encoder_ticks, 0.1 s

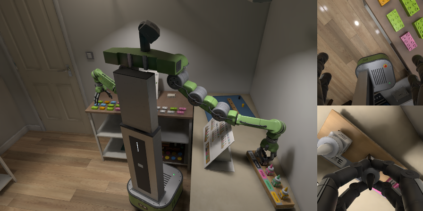R joints 89 54 -2 42 142 116 161, 87 -797 95, 0 0 -100, -32 -95 0, 0, tips 19 -7 146, 18 9 146, -18 8 146, -18 -7 146. L joints 91 -37 92 62 70 -159 142, 77 543 187, 0 0 -100, 96 -30 0, 126, tips 18 74 147, 18 -74 147, -18 -74 147, -18 74 147. Torso joints 727. Base. Camera -957 -690 1061, 72 45 -54, 50 -86 -5
3066,2667,2025,2523,3660,3364,3878,0,19,-7,146,18,9,146,-18,8,146,-18,-7,146,3079,1627,3096,2749,2839,243,3658,126,18,74,147,18,-74,147,-18,-74,147,-18,74,147,727,0,0,2048

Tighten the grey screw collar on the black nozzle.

3066,2661,2028,2532,3659,3369,3897,12,18,-18,146,18,18,146,-18,18,147,-18,-17,146,3079,1627,3096,2749,2839,243,3658,126,18,74,147,18,-74,147,-18,-74,147,-18,74,147,727,0,0,2048
